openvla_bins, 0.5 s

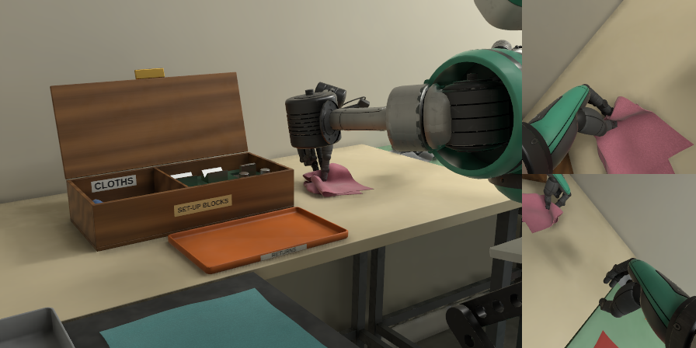R 504 -126 1550, 1 96 27, -78 -16 60, 30, tips 15 25 124, 24 70 126, 6 69 125, -10 40 66, -21 39 59. L 156 3 1497, 9 99 8, 36 4 -93, 0, tips 14 -34 126, 24 -48 125, 8 -50 126, -10 -43 56, -22 -42 51. Base. Camera 434, -1 -96 -27

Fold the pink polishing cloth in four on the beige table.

128 128 128 128 128 128 79 128 128 128 128 128 128 128 128 128 128 128 128 128 128 128 130 116 120 135 127 131 1 128 128 128 128 128 128 128 128 128 128 128 128 128 128 128 128 128 128
